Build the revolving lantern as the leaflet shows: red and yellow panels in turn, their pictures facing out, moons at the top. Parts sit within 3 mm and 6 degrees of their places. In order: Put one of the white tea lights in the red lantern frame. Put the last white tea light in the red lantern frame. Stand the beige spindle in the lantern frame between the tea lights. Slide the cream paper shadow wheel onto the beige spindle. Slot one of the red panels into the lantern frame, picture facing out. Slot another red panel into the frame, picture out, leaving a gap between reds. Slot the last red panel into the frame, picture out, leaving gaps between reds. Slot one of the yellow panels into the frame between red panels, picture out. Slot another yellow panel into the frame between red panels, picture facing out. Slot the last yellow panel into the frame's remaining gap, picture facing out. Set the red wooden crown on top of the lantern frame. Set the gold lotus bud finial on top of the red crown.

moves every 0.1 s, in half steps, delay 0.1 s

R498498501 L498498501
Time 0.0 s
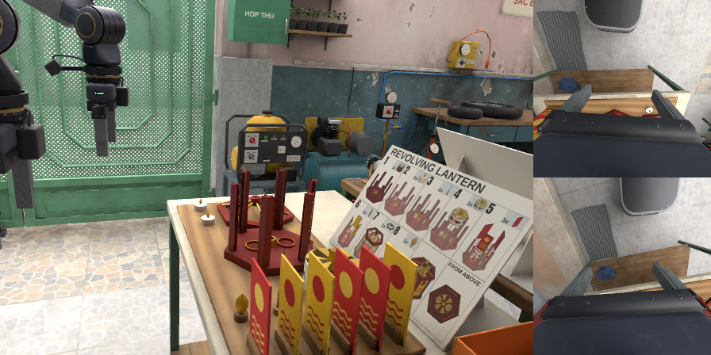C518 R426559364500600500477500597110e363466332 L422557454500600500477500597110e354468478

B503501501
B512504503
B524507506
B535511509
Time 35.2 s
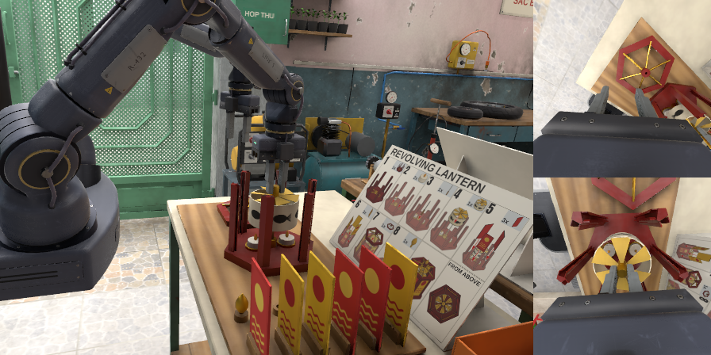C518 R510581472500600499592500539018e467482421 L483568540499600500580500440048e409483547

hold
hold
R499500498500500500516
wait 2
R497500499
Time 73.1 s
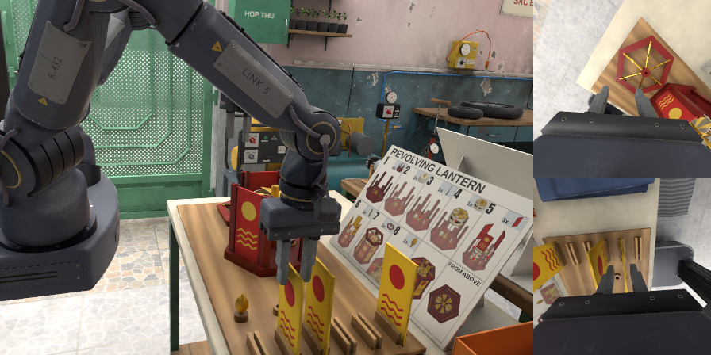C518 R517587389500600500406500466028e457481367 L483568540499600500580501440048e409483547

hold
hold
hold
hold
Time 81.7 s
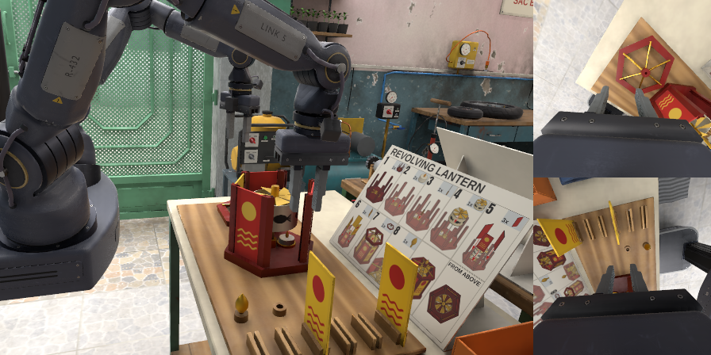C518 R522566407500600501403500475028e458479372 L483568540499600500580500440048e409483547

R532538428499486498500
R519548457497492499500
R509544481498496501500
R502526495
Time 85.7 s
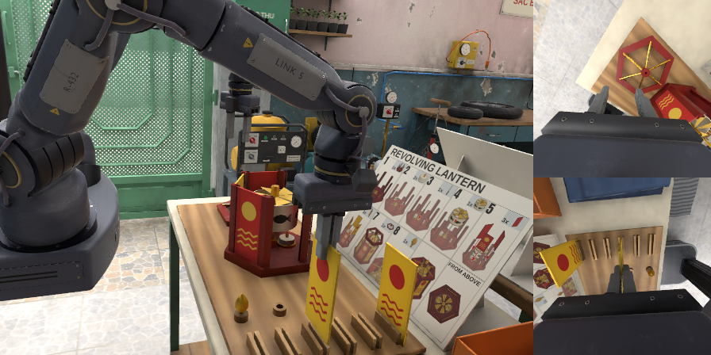C518 R528575394500600500406500467003e462485367 L483568540499600500580501440048e409483547

R493410566500552500500
R492434584500566500500e506488534
R493448596500576500500
R493458596501576502500
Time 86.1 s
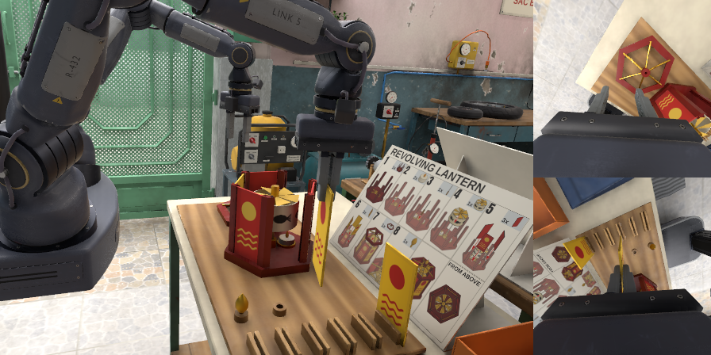C518 R528556406501600500400501501003e459479373 L483568540499600500580501440048e409483547

R493460596501578502500
R492460595500578500500
R492460595500576500500
R492458595500576500500
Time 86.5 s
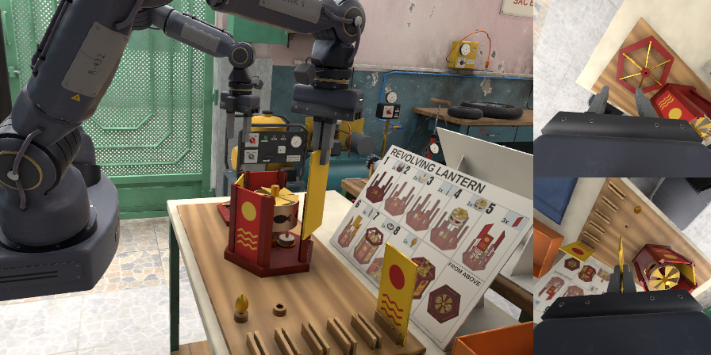C518 R527548427500600500417500555003e462478383 L483568540499600500580501440048e409483547

R492458595500576500500
R493460596500578500500
R493460596500578500500
R493460596499578498500
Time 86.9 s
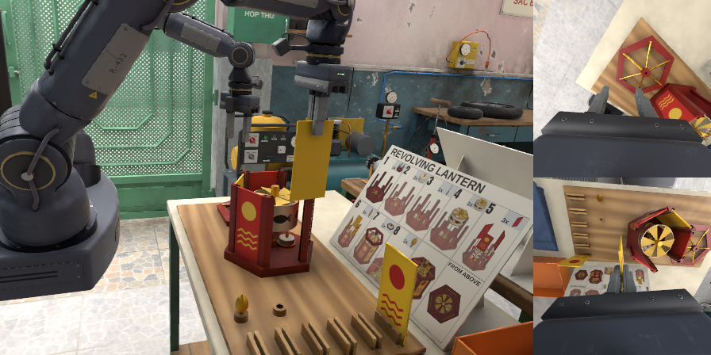C518 R526539447500600500459500591003e466479397 L483568540499600500580501440048e409483547

R492460595501576497500
R492460595502576499500
R493462592500576500500
R493468590500574500500
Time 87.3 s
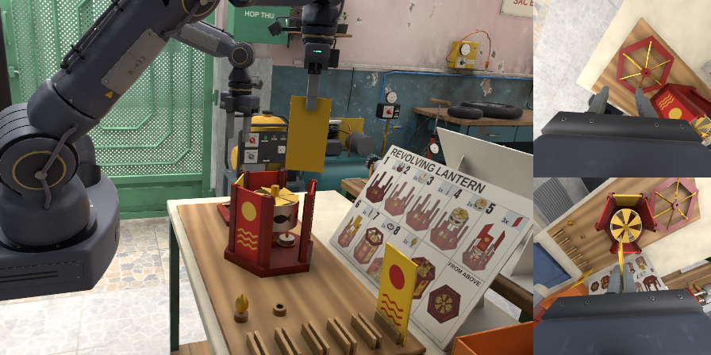C518 R525531468500600500514500599003e468481414 L483568540499600500580501440048e409483547

R494494578502564499500
R493522561502552499500
R496546536500534500500
R499556518500518500500e511512500
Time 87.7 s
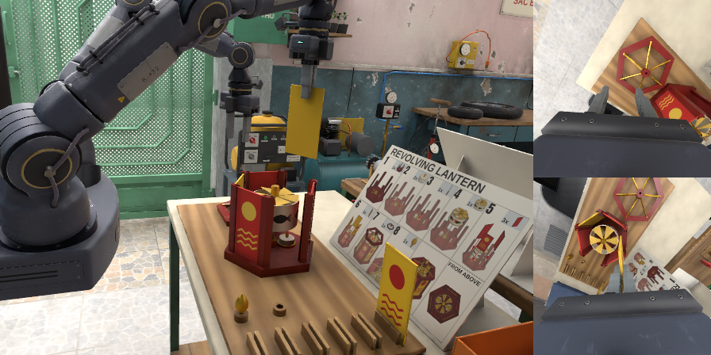C518 R524529485500600500558500581003e470489432 L483568540500600500580500440048e409483547

R498548505e511506489
R497530499
R498512496
R498502496
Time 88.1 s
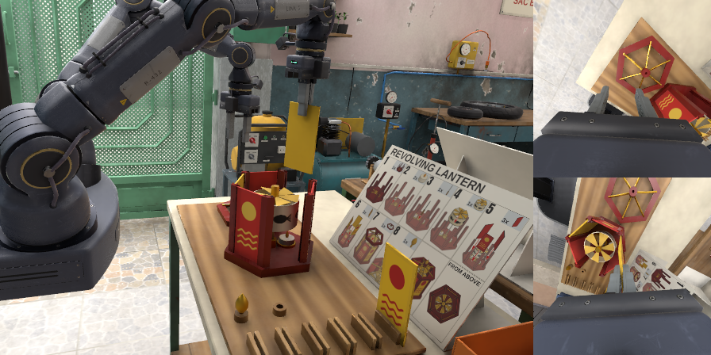C518 R524539488500600500564501577003e471490431 L483568540499600500580500440048e409483547

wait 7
R498498496
hold
hold
R498500496
hold
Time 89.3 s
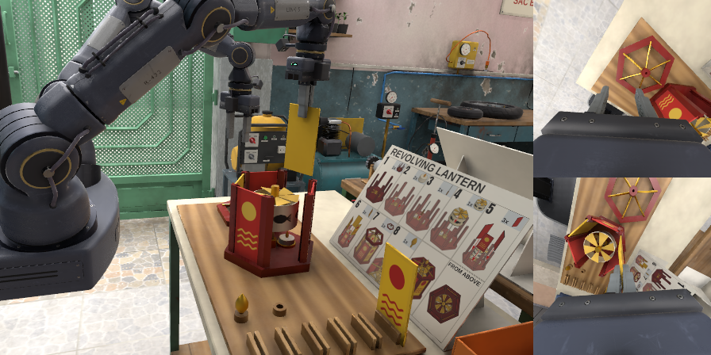C518 R524539488500600500564500577003e471489431 L483568540499600500580500440048e409483547

hold
R497506497499500498500
R497514497
R497522497
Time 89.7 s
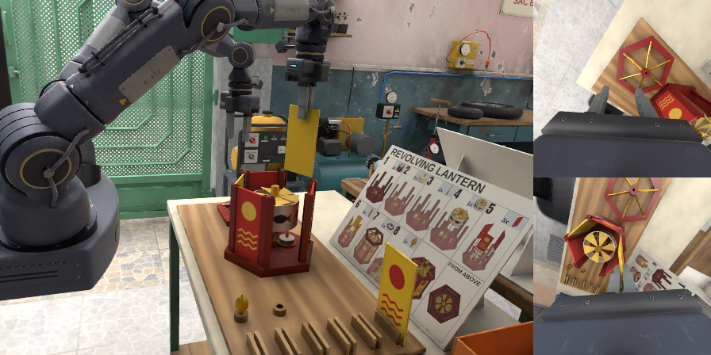C518 R524540488500600499564500577003e471489430 L483568540499600500580500440048e409483547

R499530498
R499550498
R498570496
R498584496
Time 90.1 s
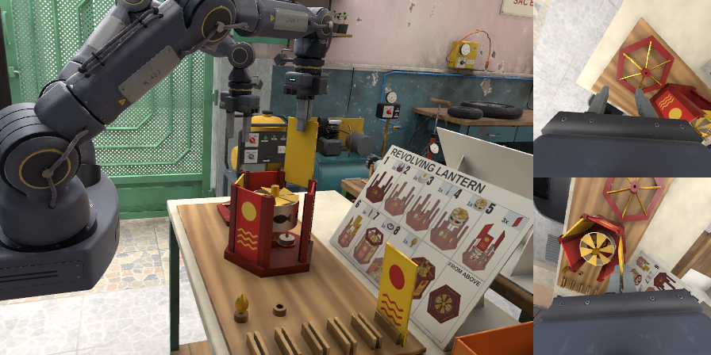C518 R524547488500600499564500577003e472489429 L483568540499600500580500440048e409483547

R497590497
R497596499
R499596498
R498582496e520526502
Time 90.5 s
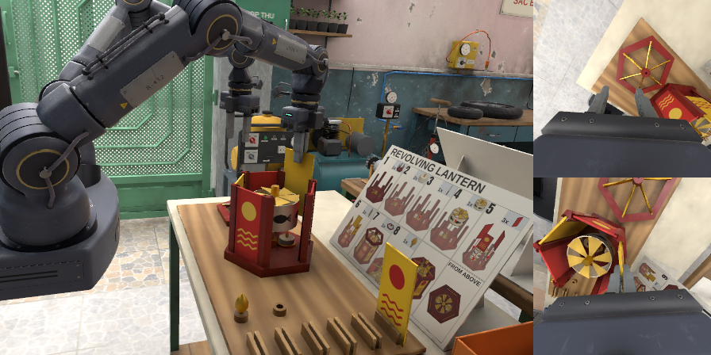C518 R524569488500600499564501577004e474492429 L483568540499600500580500440048e409483547

R497558497501500497500e515520500
R497538497
R497524499
R499512498
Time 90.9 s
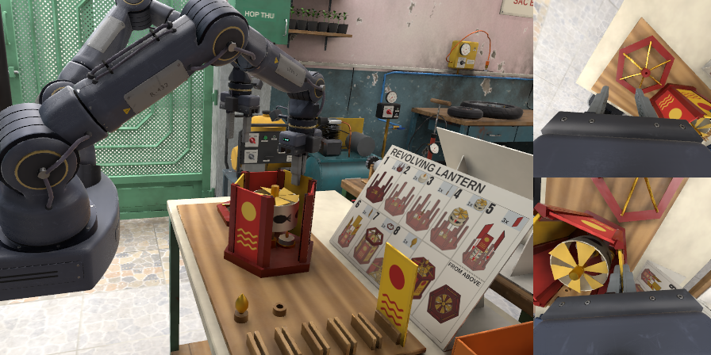C518 R524580488501600499564500577003e477496429 L483568540499600500580500440048e409483547

hold
hold
hold
R497502499500500500517
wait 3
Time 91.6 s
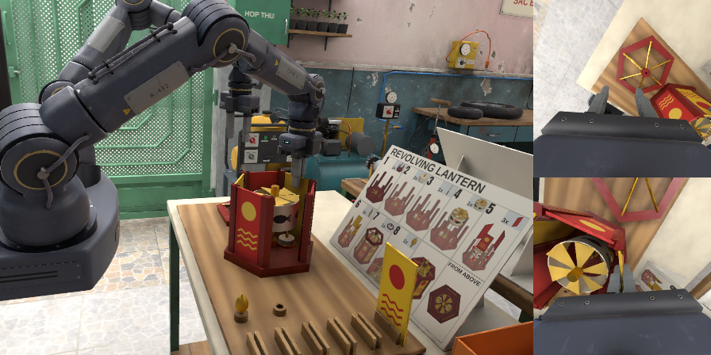C518 R524582488501600500564500577003e478497429 L483568540499600500580500440048e409483547

hold
hold
R498488496 L498490496
R498476496 L500480496
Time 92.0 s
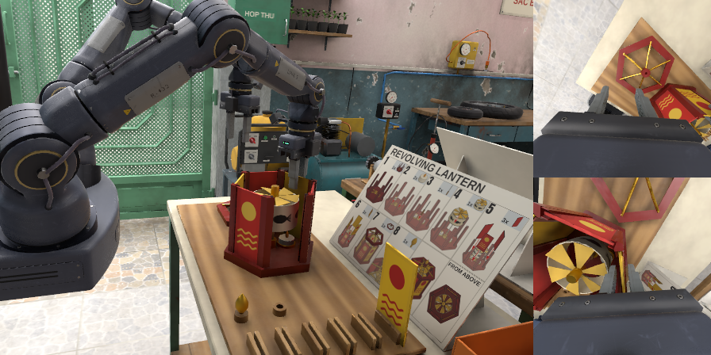C518 R524582488501600500564500577020e478497429 L483568540499600500580500440048e409483547

R499454498 L509482490
R501428497 L522498480
R506416484500504500508 L537528469
R517428463500508500500 L550556459
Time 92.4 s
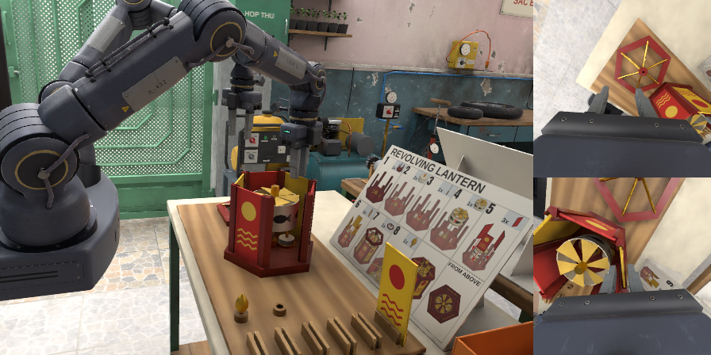C518 R524573487501600500564500577020e476494428 L485566538500600500580500440048e411483546

R531454435500512500500 L555582455
R544480410500516500500 L547598458
R549498395500518500500 L532602469e562558504
R551504389500520500500 L518602481
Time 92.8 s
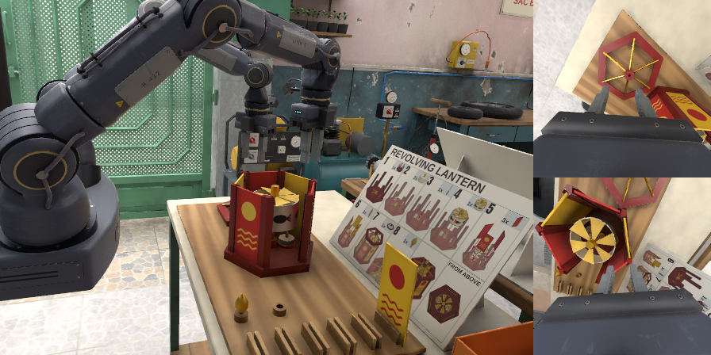C518 R530563475501600500571499571028e475489420 L496582530499600500580501440048e426493545

R554504390500520500500e516508445 L506586493
R552504391501520502500 L499558498
R553504389500520500500 L498530501
R555502388500520500500 L498510501
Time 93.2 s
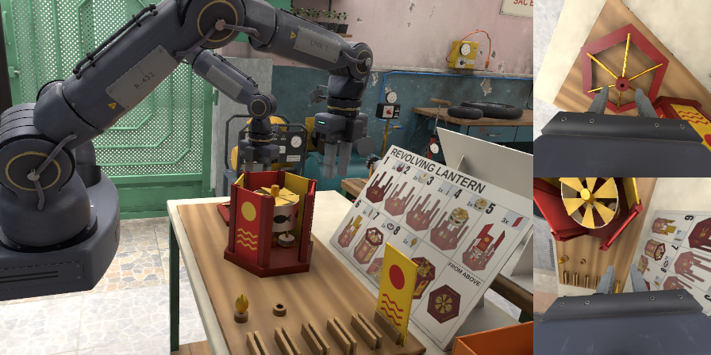C518 R540564455501600500579500561028e477490409 L499599527499600500580501440048e433502546

R552502391500520500500
R552504391500520500500
R554506390500520500500
R552508391498520501500
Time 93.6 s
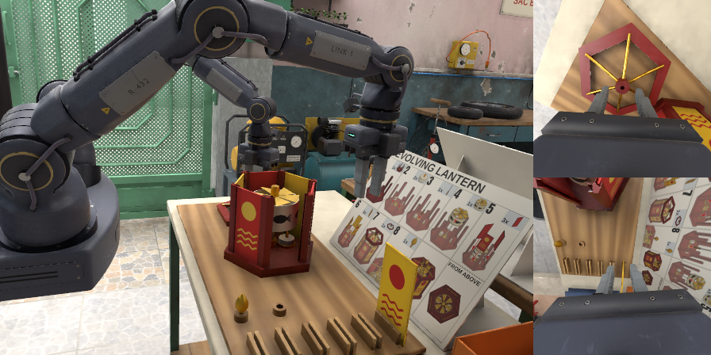C518 R553565428500600500588500547028e480493400 L499602527499600500580501440048e434503546

R546520403498518501500
R532538428500512500500
R520548455499508498500
R507540482
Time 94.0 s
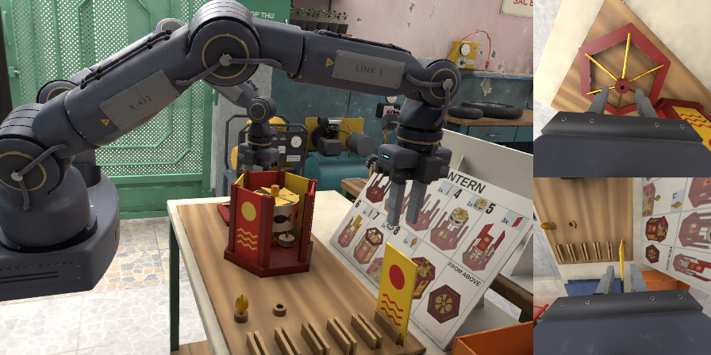C518 R562568410499600500593501537028e486502395 L499602527500600500580500440048e434503546

R500526496
hold
R497500499
hold
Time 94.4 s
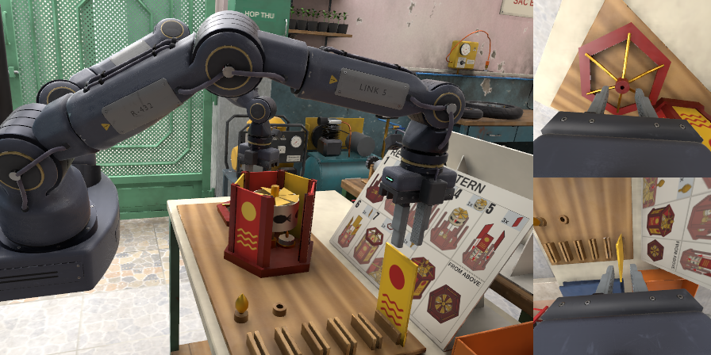C518 R564576406500600500594500534028e487504394 L499602527499600500580501440048e434503546

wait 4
R497498503
hold
hold
hold
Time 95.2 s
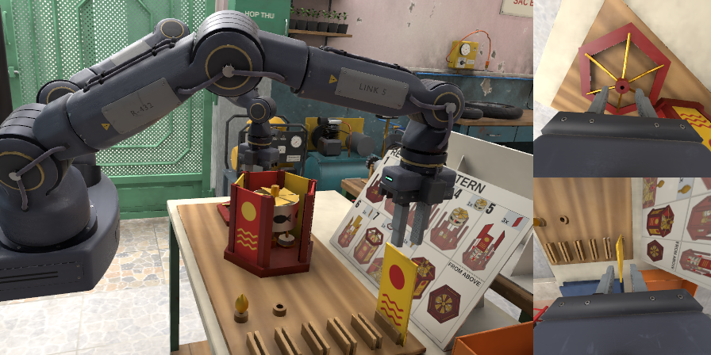C518 R564576406500600499594500535028e487504394 L499602527499600500580501440048e434503546

R496508500 L498514501
R496518500 L498530501
R498534501 L498538501
R498544501 L498534501
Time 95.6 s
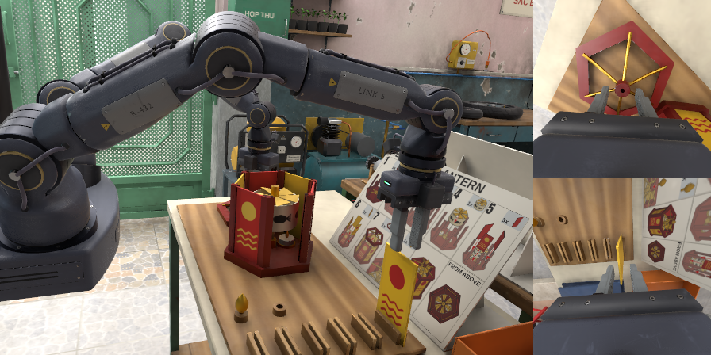C518 R564579406500600499594500534028e487504394 L499606527499600500580501440048e435505546

R496540500e510520493 L498522501
R496526500
R497510499
R498502501
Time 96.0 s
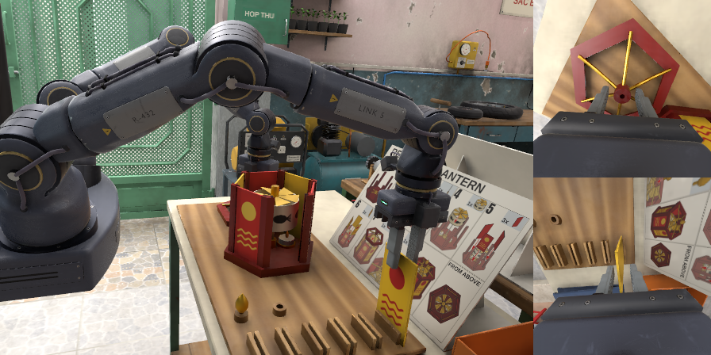C518 R564586406500600499594500534028e489507393 L499610527499600500580501440048e436507546

hold
R498498501500500500472 L498498501499500498460
L498498501499500498460
L497498499500500500460
hold
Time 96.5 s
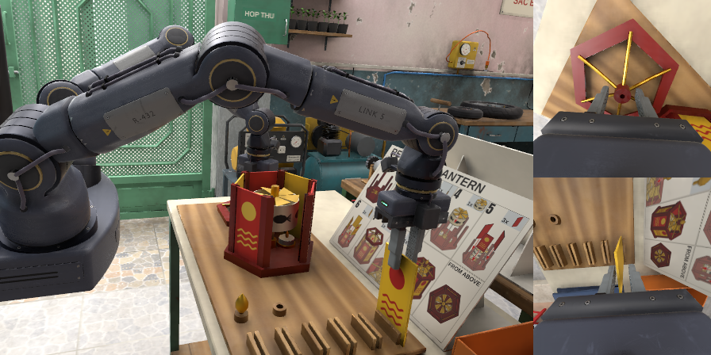C518 R564587406500600499594500534016e489508393 L499610527500600500580500440047e436507546

L498500501500500500460
L496502502
hold
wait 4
R496484500
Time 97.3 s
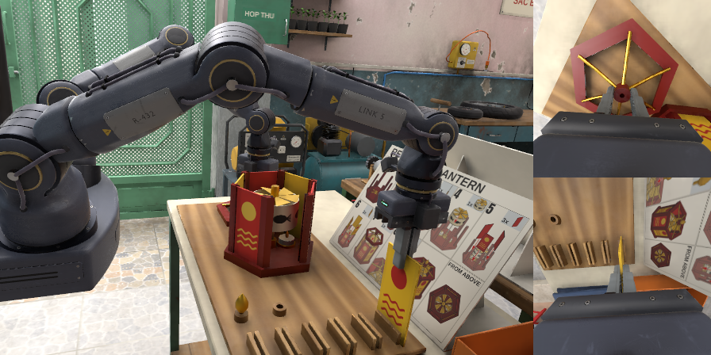C518 R564587406500600499594500534003e489508393 L499609527500600500580500440029e436507546

R496466500
R496434502
R495410504500496500500
R481394517500484500500
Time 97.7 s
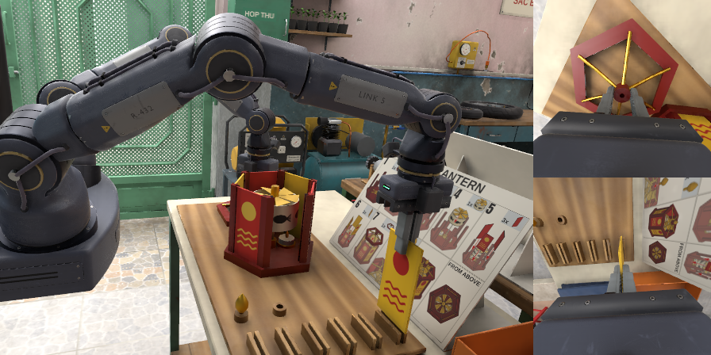C518 R564577406500600499594500535003e488505393 L499609527500600500580500440029e436507546

R464394533500468500500
R444404552500450500500
R430424566501434502500
R421438575501426502500
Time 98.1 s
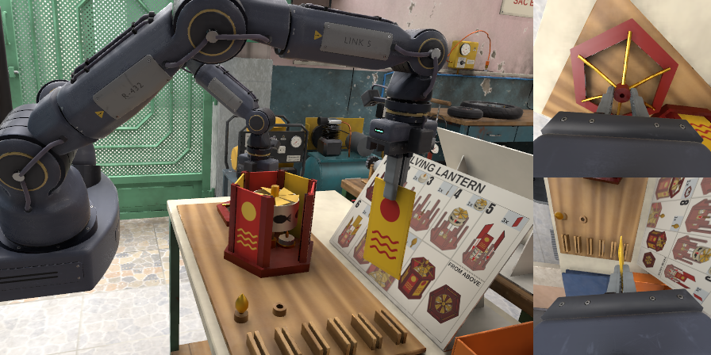C518 R557558412500600500584500555003e480494394 L499609527500600500580500440029e436507546

R418444578500424500500
R416446579500424500500
R418446578501424502500e467468499
R417444576501422502500e471474499
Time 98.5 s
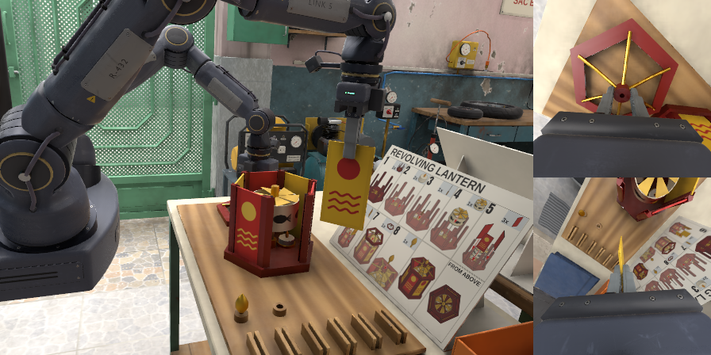C518 R541546429501600500542500591003e470482395 L499609527500600500580500440029e436507546

R421448575500424500500e474478505
R426454571500430500500
R433464563500438500500
R453492542501458502500
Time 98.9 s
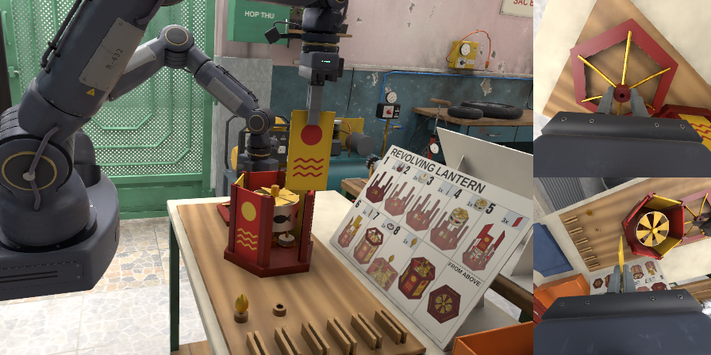C518 R523534447501600500482500598003e463477395 L499609527500600500580500440029e436507546

R470518526501474502500
R487530510500488500500
R494524502
R497512499
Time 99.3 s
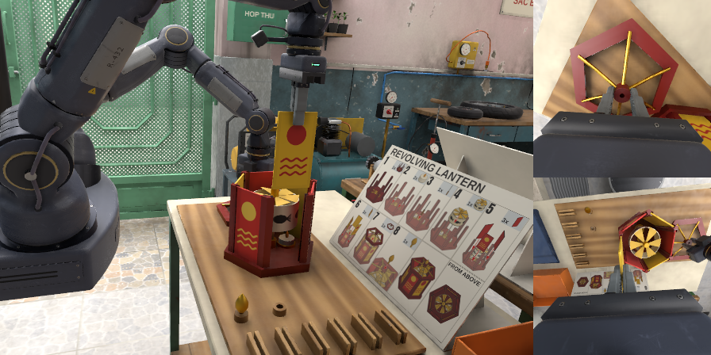C518 R517538452500600500465500594003e462476396 L499609527500600500580500440029e436507546

hold
hold
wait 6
R500500500
hold
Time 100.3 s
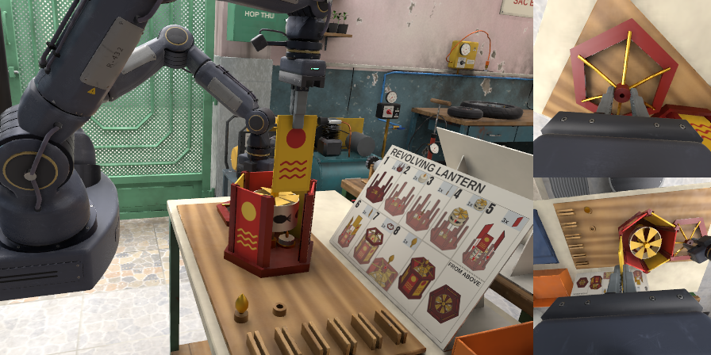C518 R517539452500600500465500594003e462476396 L499609527500600500580500440029e436507546

hold
hold
R497506497
R497516497
R497524497
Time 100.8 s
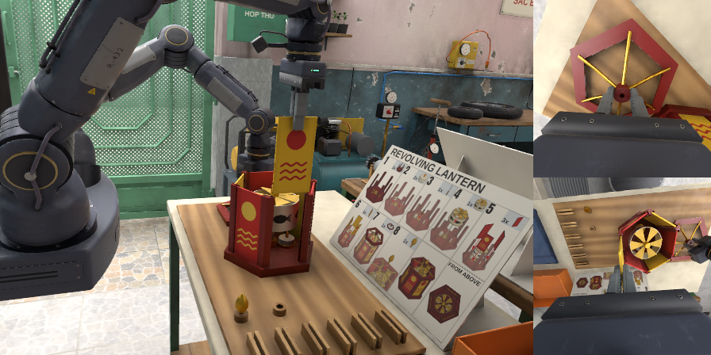C518 R517540451500600500465500594003e462476395 L499609527500600500580500440029e436507546

R497530499
R497548499
R498568501
R498586501
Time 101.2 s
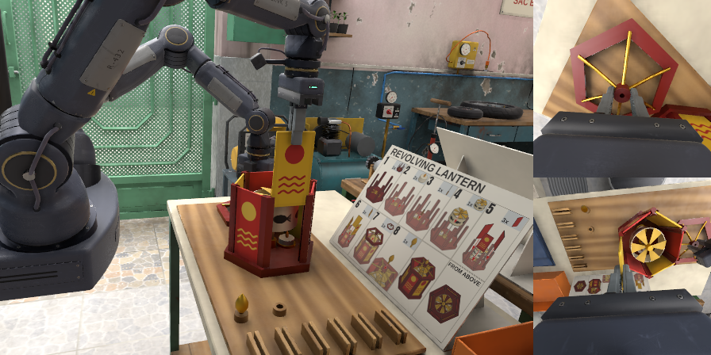C518 R517549451500600500465500594003e463477395 L499609527500600500580500440029e436507546

R497594499
R497596499e533526506
R499594498e535530507
R497578499
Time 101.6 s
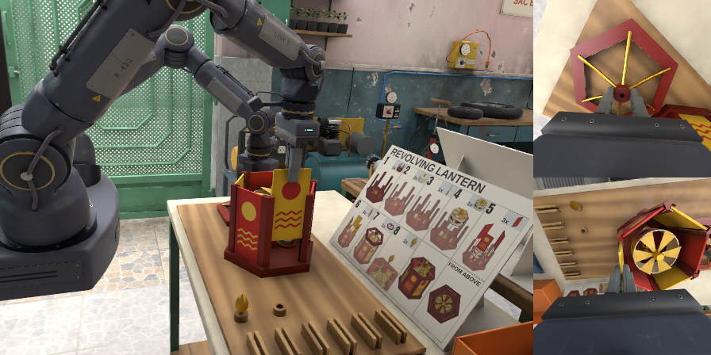C518 R517569451500600500465500594003e469481396 L499609527500600500580500440029e436507546

R497562499
R497540499
R497524499
R497510499
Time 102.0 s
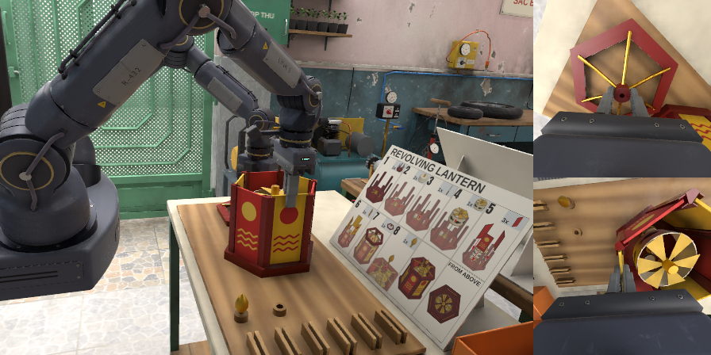C518 R517581451500600500465500594003e473485398 L499609527500600500580500439029e436507546

hold
hold
R500502500500502500517
hold
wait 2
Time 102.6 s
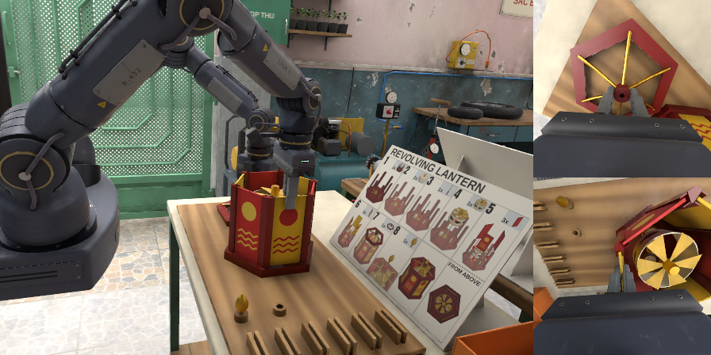C518 R517582451500600500466500594003e474485398 L499609527500600500580500439029e436507546

hold
R497498499
R497490499 L498494501
R497480499 L498482501
R497460499 L499456498
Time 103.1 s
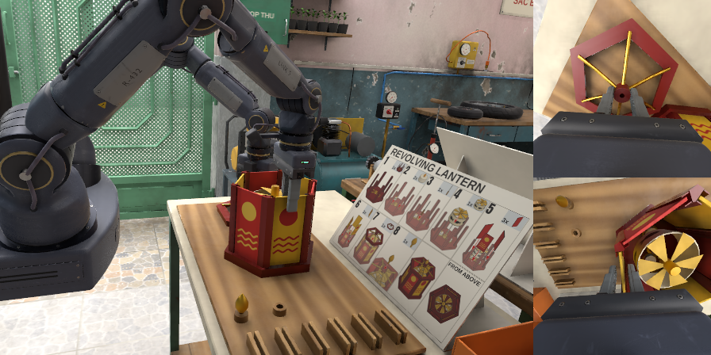C518 R517582451500600500466500594020e473485398 L499609527500600500580500439029e436507546

R497436499 L499424498
R493432490500500500520 L497398499
R487452475 L497386499
R478482453 L499378498
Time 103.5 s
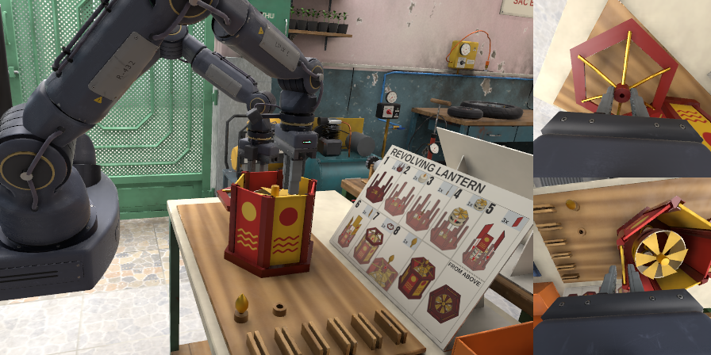C518 R517571451501600500466500594020e469481396 L499595528500600500580500440029e431499545

R467512432 L499378498
R459530413500502500500 L501376493500498500500
R455536404 L503380481500494500500
R453540400500502500500 L507392460500488500500
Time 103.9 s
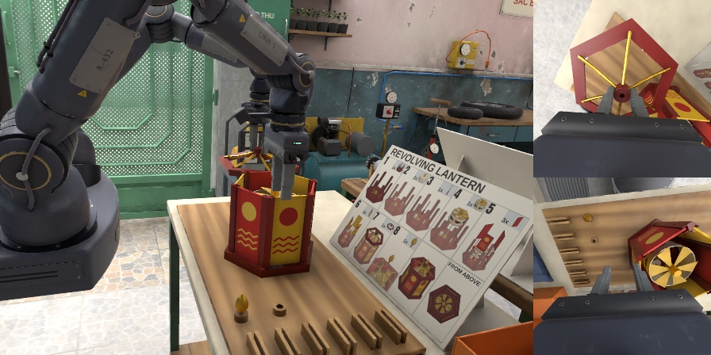C518 R511571437501600500467500594040e462477388 L499569527500600500580500440029e424489542

R453546400500504500500 L513406434500482500500
R457558408 L518428410501476502500
R464572424 L521456396501472502500
R471584443e525522483 L523476386500470500500
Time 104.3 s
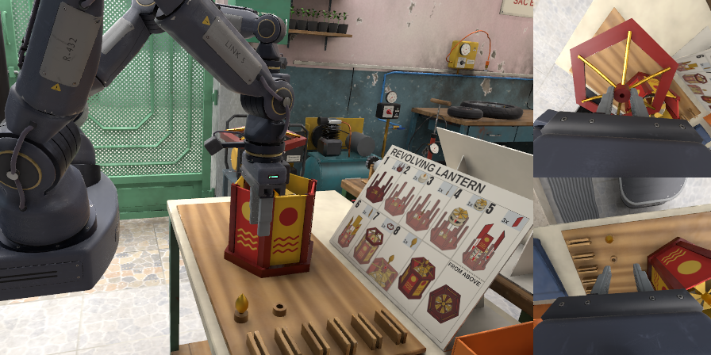C518 R501582417501600500469500595040e453474379 L501549514500600500587500451029e426484534

R483586464 L523486384499470498500
R490574481 L524488381499470498500
R495550493 L523490386500470500500
R496526500 L518506403500474500500
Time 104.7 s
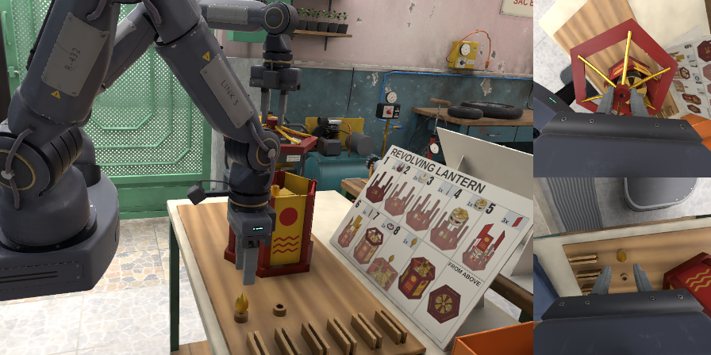C518 R497600408500600500468500595040e460479377 L507546489500600500596500471029e434485520

R496508502500502500500 L512528425500480500500e533524460
L507540454499488498500
R498498501 L503538481499494498500
R498498501 L498524496
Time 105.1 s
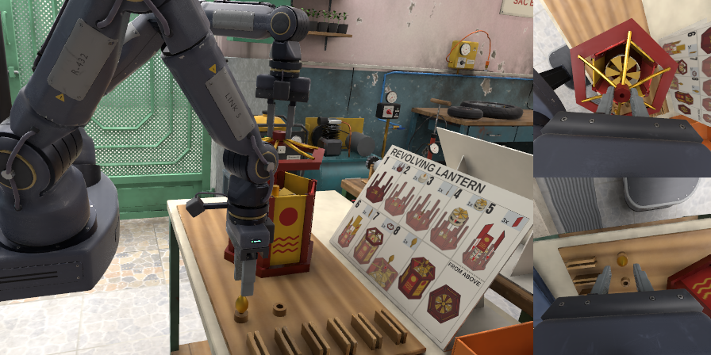C518 R497603408500600500469500595040e463480378 L510549473499600500599501486029e441489510

L498512501
hold
hold
hold
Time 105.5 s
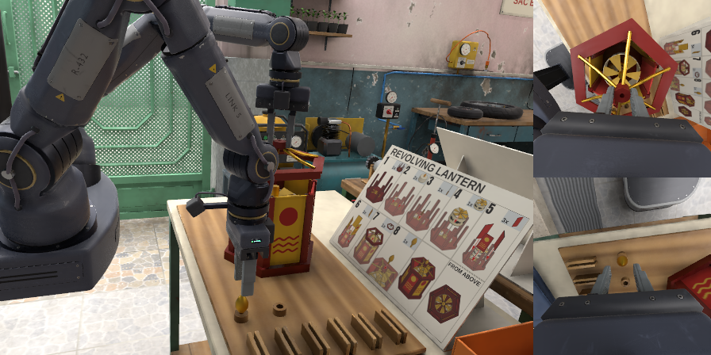C518 R497603408500600500469500595040e463480378 L510554472500600500599500487029e442490510

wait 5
L496510502
R497500503 L496524500
R497508503 L496536502498500501500
R496520502 L496542502
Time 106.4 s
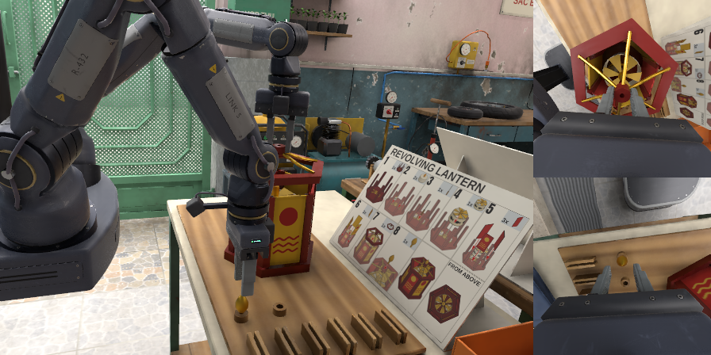C518 R497603408500600500469500595040e463480378 L510558472500600500599500487029e442490510

R496536502 L496538502
R496546502 L496528502
R496542502 L496520502
R496530502 L498516501
